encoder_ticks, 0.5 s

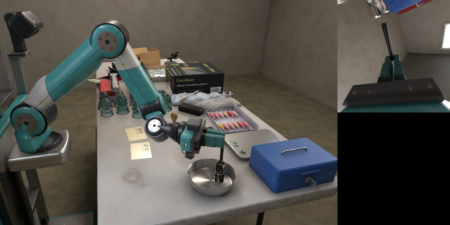R joints 14 42 118 47 -63 -126, 753 -352 167, 83 -55 0, 54 82 17, 7. Torso joints 531. Camera 455 -920 538, 23 88 -42, 97 -25 0
2207,2529,3396,2585,1332,612,7,531

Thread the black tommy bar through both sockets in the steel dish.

2185,2604,3381,2711,1313,745,0,531
